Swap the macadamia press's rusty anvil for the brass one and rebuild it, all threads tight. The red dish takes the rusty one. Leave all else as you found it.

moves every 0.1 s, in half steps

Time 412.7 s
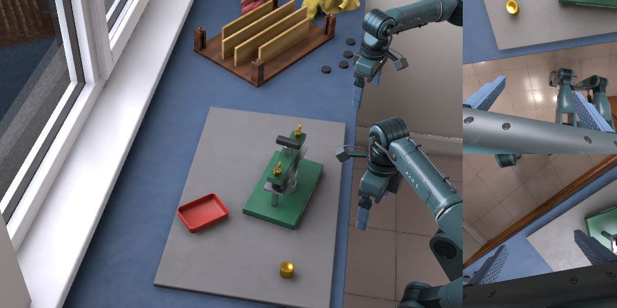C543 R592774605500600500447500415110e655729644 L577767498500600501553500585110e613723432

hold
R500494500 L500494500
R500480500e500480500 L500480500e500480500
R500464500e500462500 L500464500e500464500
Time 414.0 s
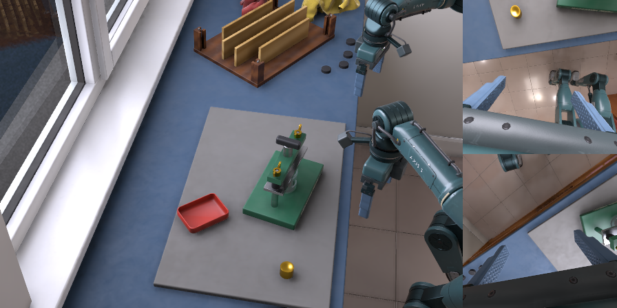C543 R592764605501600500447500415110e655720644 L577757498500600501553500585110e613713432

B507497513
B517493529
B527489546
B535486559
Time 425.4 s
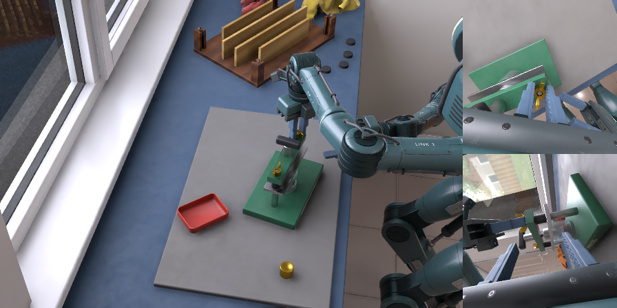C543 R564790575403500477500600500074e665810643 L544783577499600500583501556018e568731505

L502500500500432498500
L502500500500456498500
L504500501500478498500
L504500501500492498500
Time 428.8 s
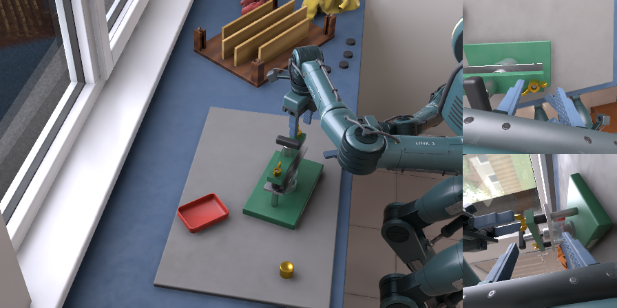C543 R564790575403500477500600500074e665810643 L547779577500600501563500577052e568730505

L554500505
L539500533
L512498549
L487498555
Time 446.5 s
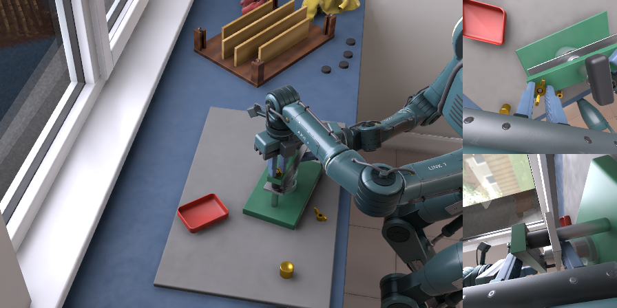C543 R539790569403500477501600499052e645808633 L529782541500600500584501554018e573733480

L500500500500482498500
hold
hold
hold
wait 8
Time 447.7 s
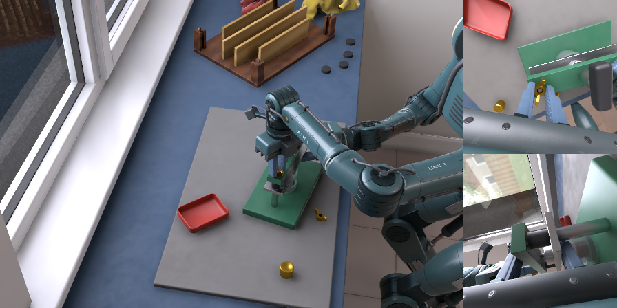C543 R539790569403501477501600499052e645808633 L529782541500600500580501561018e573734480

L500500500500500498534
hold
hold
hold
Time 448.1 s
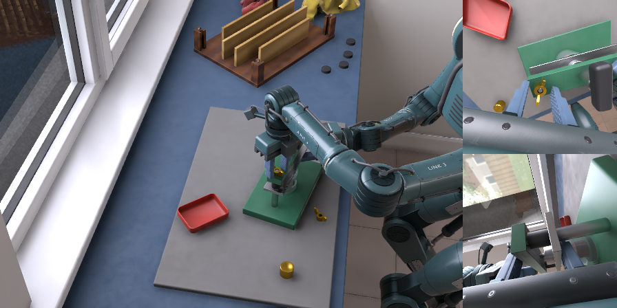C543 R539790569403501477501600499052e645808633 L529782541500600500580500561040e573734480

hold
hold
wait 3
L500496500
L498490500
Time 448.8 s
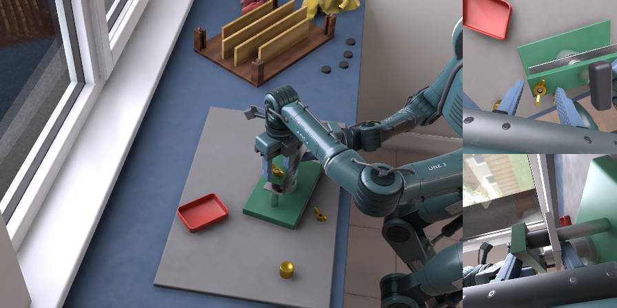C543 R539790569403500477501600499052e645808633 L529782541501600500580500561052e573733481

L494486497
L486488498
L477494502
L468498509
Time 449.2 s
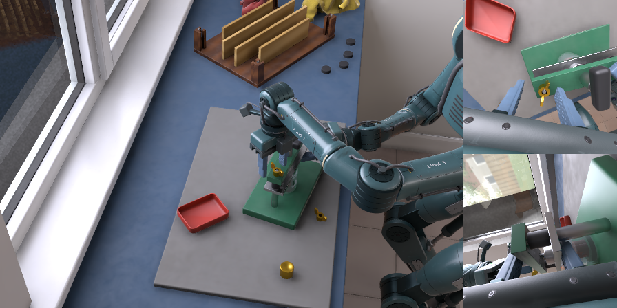C543 R539790569403500477501600499052e645808633 L525780541501600500580500561052e572733482

L456500511
L453500500
L461500475
L481500454502500502500
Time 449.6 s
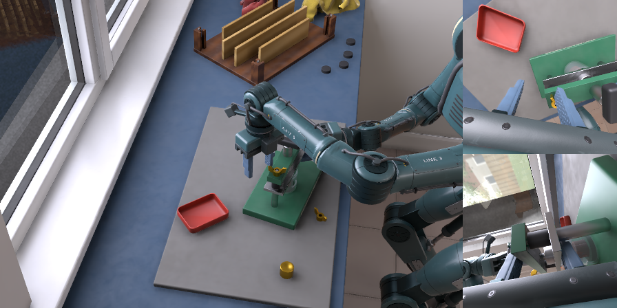C543 R539790569403501477501600499052e645808633 L517779539501600500580499560052e570733488

L506500442e517498448
L531500446e523496437
L549498463e524498441
L554500491e516498462
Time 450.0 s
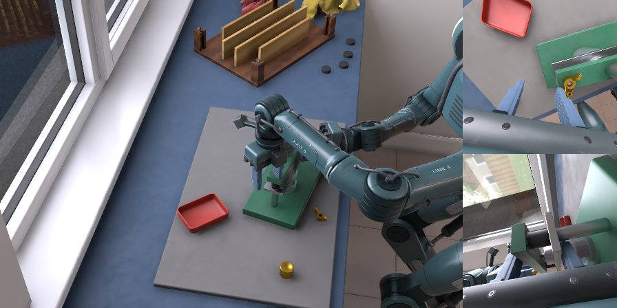C543 R539790569403501477501600499052e644808633 L524779530500600501580500561052e575732476

L545500522
L525500543
L499498557
L475500555
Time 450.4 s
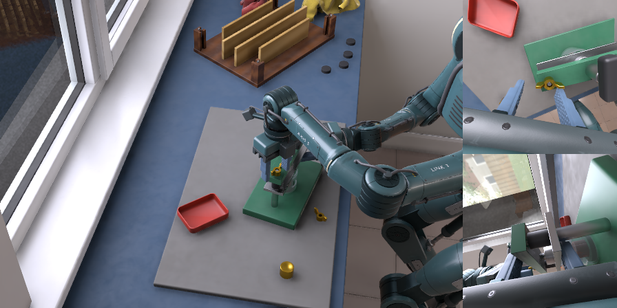C543 R539790569403501477501600499052e644809634 L527779539500600500580500560052e574732478

L454500543
L447500516
L452498484
L470498459
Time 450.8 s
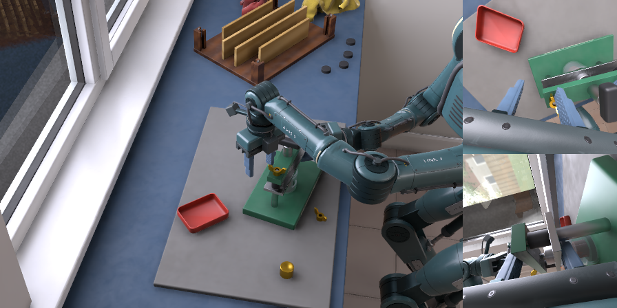C543 R539790569403501477501600499052e644809633 L518779540501600500580499560052e571732488

L495500444
L522500443
L546500457
L554500481e520498453
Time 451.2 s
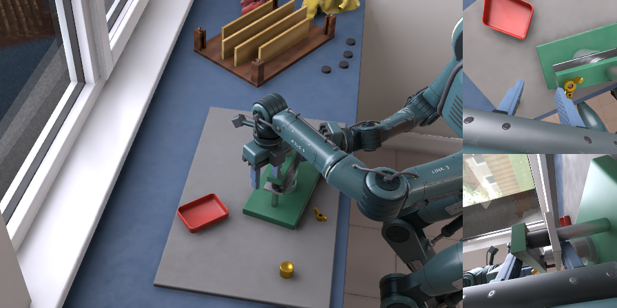C543 R539790569403501477501600499052e644809634 L523779531500600501580500561052e574733477

L549500512e510496479
L532498538e497496508
L509500554e484496536
L485500556
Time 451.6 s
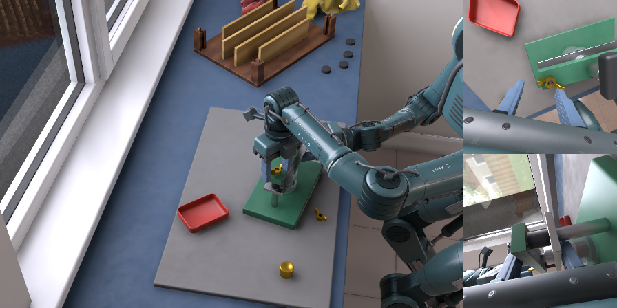C543 R539790569403501477501600499052e645808633 L527779538500600500580500561052e574732477

L460500546
L447500524500500500500
L448500495
L465500468
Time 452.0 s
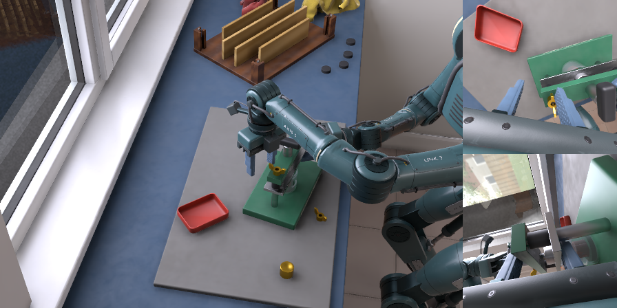C543 R539790569403501477501600499052e645808633 L518779541501600500580500560052e571732488

L486498449
L511498443
L536500451
L552500470
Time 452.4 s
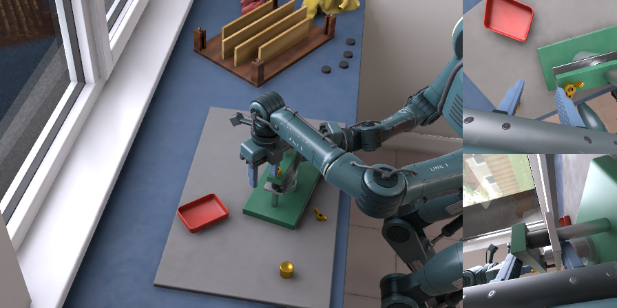C543 R539790569403501477501600499052e645808633 L522779531500600500579500561052e574732479

L555500499
L540500529e503494496
L518500550
L493498558
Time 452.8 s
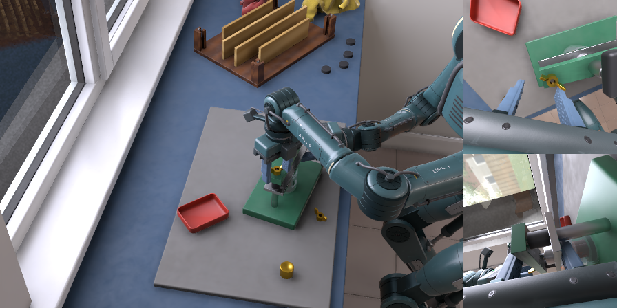C543 R539790569403501477501600499052e644808634 L528779537500600500580500561052e575732477

L467498551
L452500533
L446500505
L458500487
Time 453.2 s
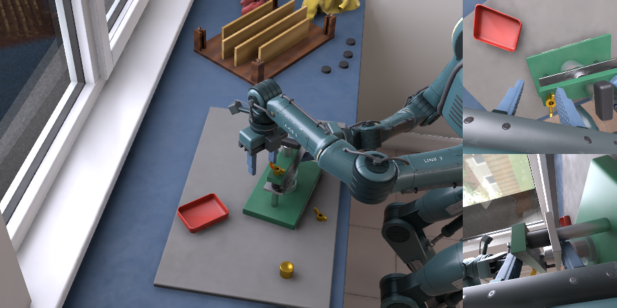C543 R539790569403501477501600499052e644808633 L519779542501600500580499560052e571732487

L476498488
hold
hold
L500500500
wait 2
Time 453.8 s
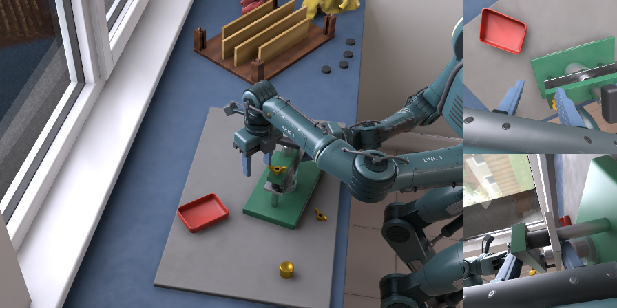C543 R539790569403501477501600499052e644808633 L517779541500600500580500560052e570732488

hold
L502500476
L506500452
L523500445
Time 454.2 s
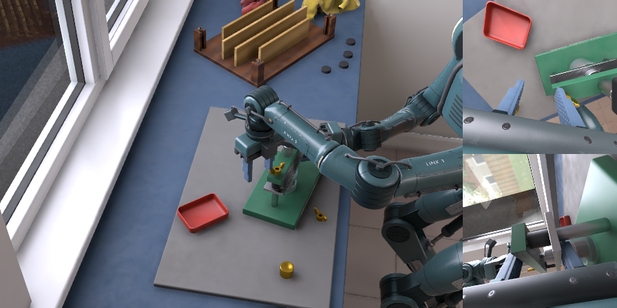C543 R539790569403501477501600499052e644808633 L518779535500600500580500561052e572732484

L539500458e522498443
L538500478e519494457
L524498492
L508490499
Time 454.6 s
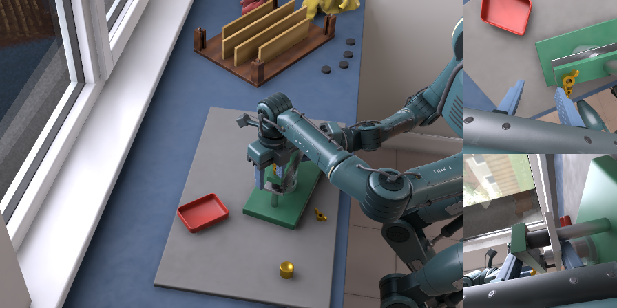C543 R539790569403501477501600499052e644809634 L524778530500600500580500560052e575732475

L501480504
L505482519
L514492537
L522500548
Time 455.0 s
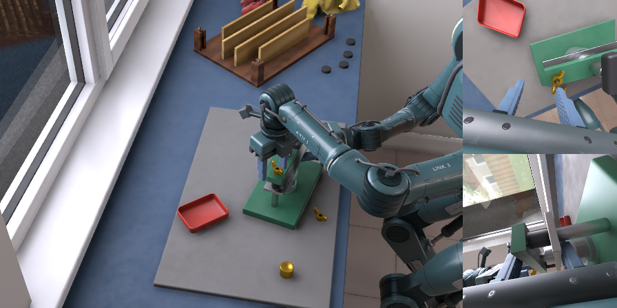C543 R539790569403501477501600499052e644809634 L526775536500600500580500560052e574730478

L523506546
L515520531
L508532513
L502528502
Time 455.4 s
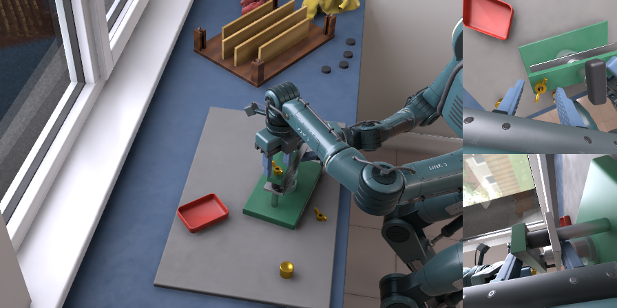C543 R539790569403501477501600499052e644809634 L529780541500600500580500561052e573732480

L500516502
L500506500
hold
hold
L500500500
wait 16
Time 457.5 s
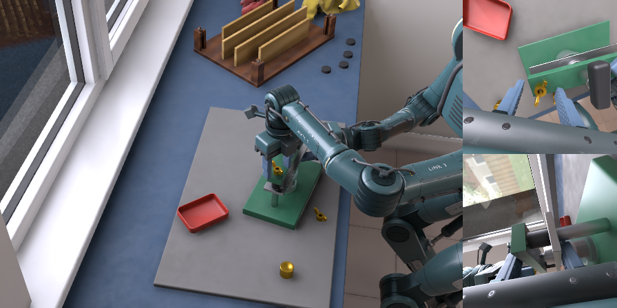C543 R539790569403501477501600499052e644809634 L529781541500600500580500560052e573733480

L500500500500500500460
L500500500500500500460
L500500500500500500460
L500500500500500500461
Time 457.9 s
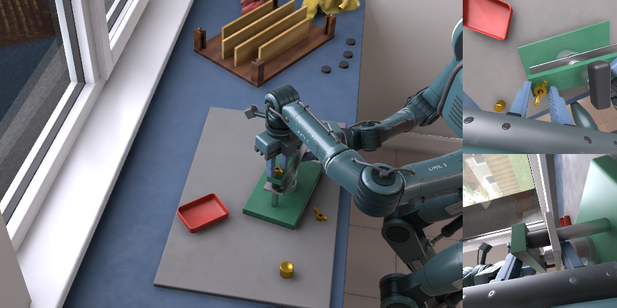C543 R539790569403501477501600499052e644809634 L529781541500600500580500560025e573733480

hold
hold
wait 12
L500496500
L500492500
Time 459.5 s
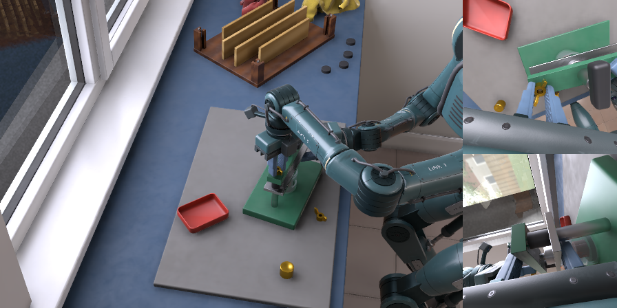C543 R539790569403501477501600499052e644809634 L529781541500600500580500560018e573733480

L500492500
hold
hold
hold
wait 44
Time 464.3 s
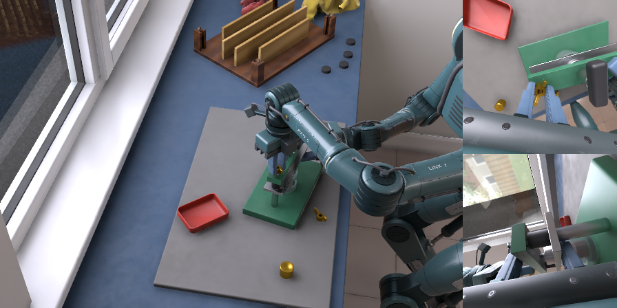C543 R539790569403501477501600499052e644809634 L529780541500600500580500560018e573733480

L500486500
L499472496500502500500
L499472480500512500500
L499482457500522500500
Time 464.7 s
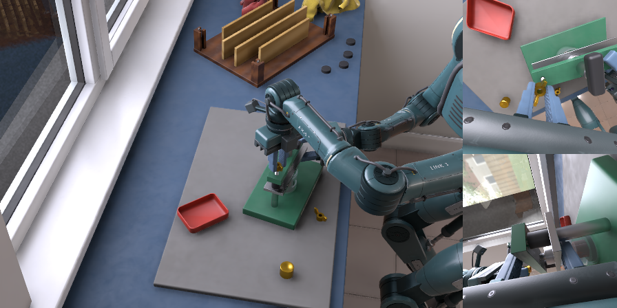C543 R539790569403501477501600499052e644809634 L529776538500600500583500556018e573731479

L500492429500534500500e522492451
L498502413500544500500
L498520413500544500500
L500540427500536500500
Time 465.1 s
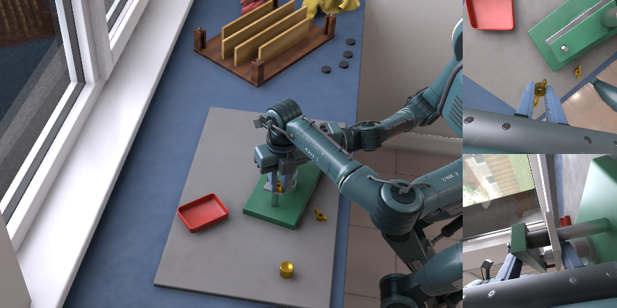C543 R539790569403501477501600499052e644809634 L528778521500600500596500529018e579732468

L500568453500524500500
L500590478500512500500
L501604492
R500498500 L502606498e502536500
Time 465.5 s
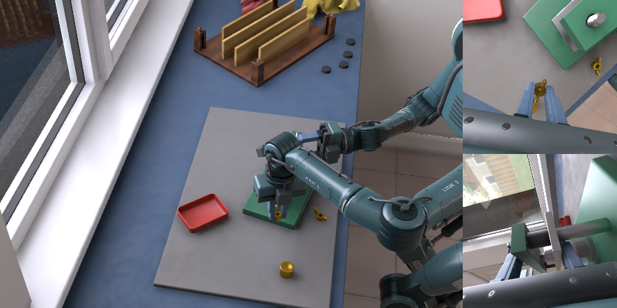C543 R539790569403501477501600499052e644809634 L528797516501600500598499521018e582739463

R500494500500500500500 L500600500e502530502
R500488500498500502500 L500588502
R500484500 L502568500
R500478500497500504500 L500544500
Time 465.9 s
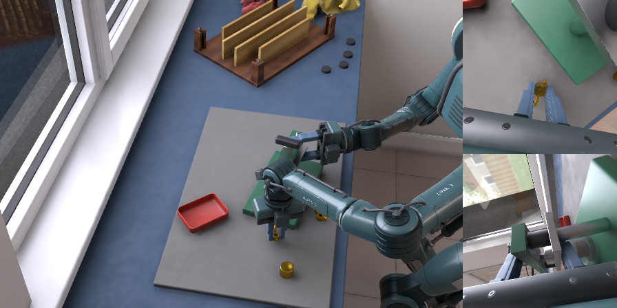C543 R539790569403502477502600499052e644808634 L528814516500600500598500521018e582746465

R500472500495500505500 L500526500
R500470500493500507500 L502518500
L502510500
hold
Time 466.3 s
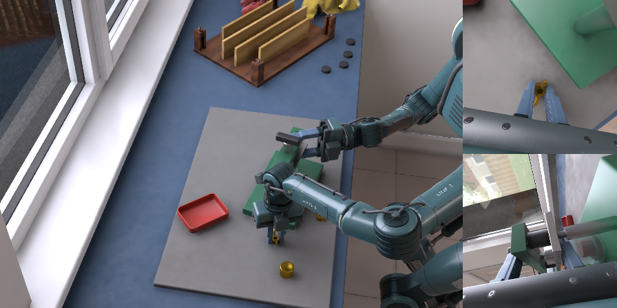C543 R539787569403501477502600499052e643808634 L528817516500600500598500521018e582747465

hold
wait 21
R502480498495500507500 L502510500500500500540
R502468498 L502510500500500500540
R500456498493500507500 L502510500500500500540
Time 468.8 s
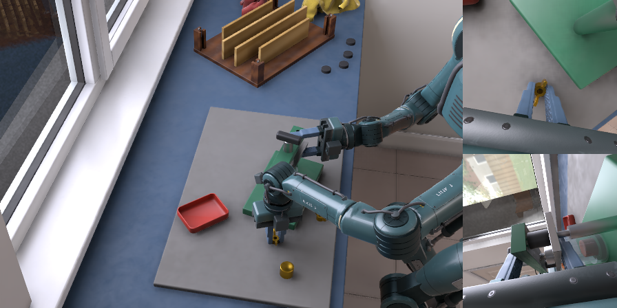C543 R540785569403500477501600500052e642808634 L528817516500600500598500521018e582747465

R500452500 L502510500500500500540
R500448500 L502510500500500500540
R502446498 L502508500500500500540
R500444498 L502496500500500500540
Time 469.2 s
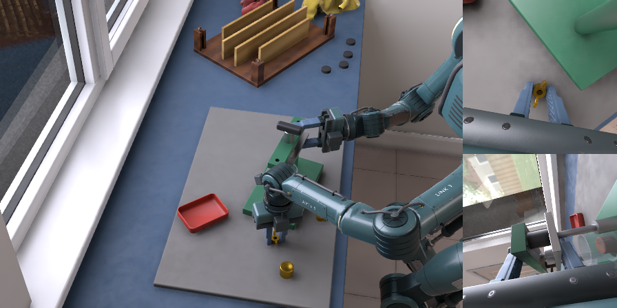C543 R539777569403501477501600499052e638806635 L528818517501600500598499521028e582748465

R502446500 L500472500500500502540
R503448505 L502442500500500502540
R506454511 L502420500500500500533
R508464528 L500400498e501460492
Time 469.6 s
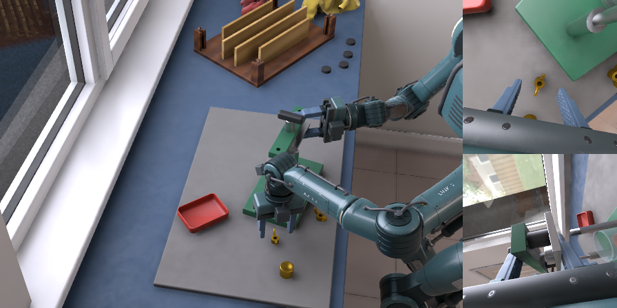C543 R540769570403500477501600499052e634804636 L528807516500600500598500521064e582744464

R511478546 L502392500e499454496
R516486563 L501390504500502500500e498454498
R520488574 L502396511498506500500
R519488580 L507412532500516500500
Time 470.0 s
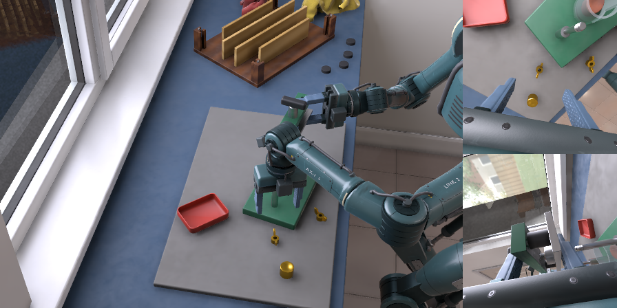C543 R542768580403500477501600499052e638802647 L528787517500600500598500520079e582735464

R519490582 L515438559500526500500
R519490582 L519468584500536500500
R521488584 L522486603500544500500
R521490584 L523498609500546500500
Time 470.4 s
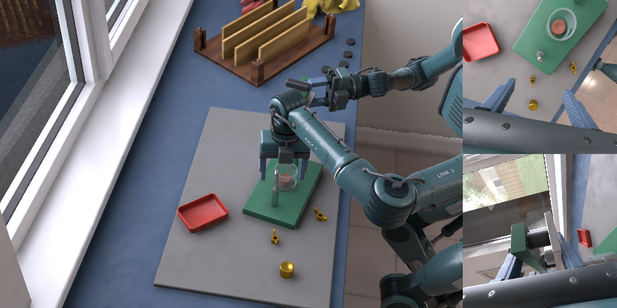C543 R546768599403500477500600499052e647797663 L531776534500600500600500495079e576732474

R519488582 L523502607500546500500e470496572
R516490574 L520514599500544500500e474500571
R514490561 L519528584502538502500e480508562
R511490542 L514552553502522500500e490520535
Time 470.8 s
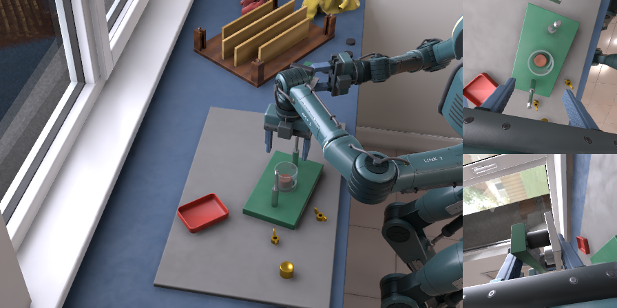C543 R550768615403500477500600498052e658789675 L535779555500600500593500464079e570732488

R508490528 L508568524502510500500
R504488513495500505500 L503560507
L502542500
L502522500500500500500
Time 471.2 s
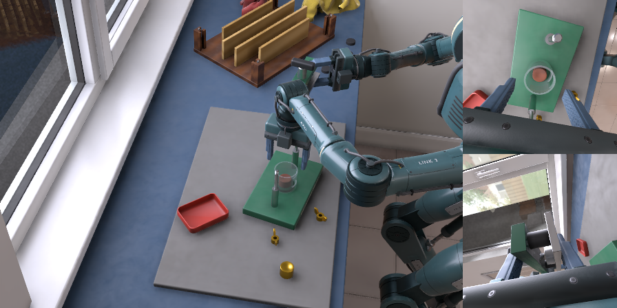C543 R551767619403500477500600499052e660788678 L536791558500600500592500460079e570738490

R500492498
hold
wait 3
L502498498
L503496496
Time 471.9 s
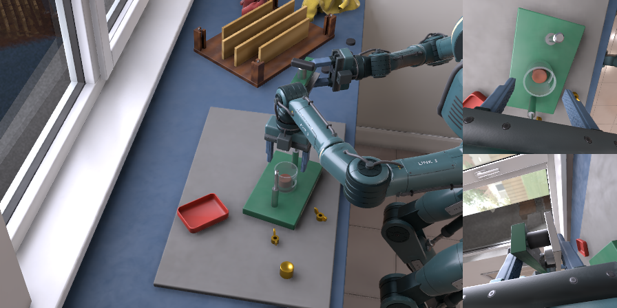C543 R551768619403500477500600499052e660788678 L536792558500600500592500460079e570738490

hold
L502498500
hold
hold
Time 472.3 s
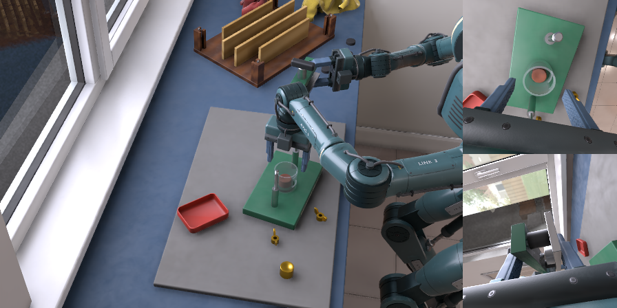C543 R551768619403500477500600499052e660788678 L536792558500600500592500460079e570738490

hold
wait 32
L502512500
L502526502
L502536502
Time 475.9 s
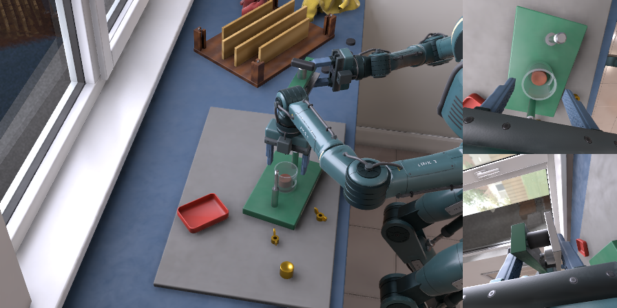C543 R551768619403500477500600499052e660788678 L536796558500600500592500460079e570739490

L502534502
L502532500
L500526500
L500514498
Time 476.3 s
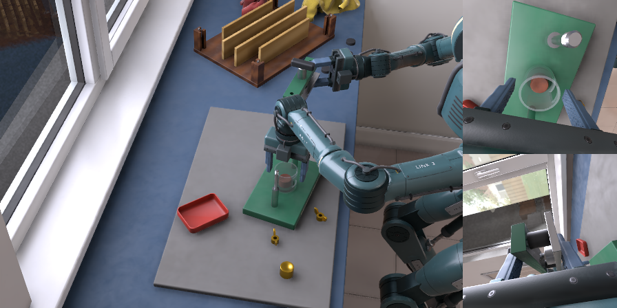C543 R551768619403500477500600499052e660788678 L536802559500600500592500460079e570743491

L502504498
hold
hold
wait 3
L500498500500500500497
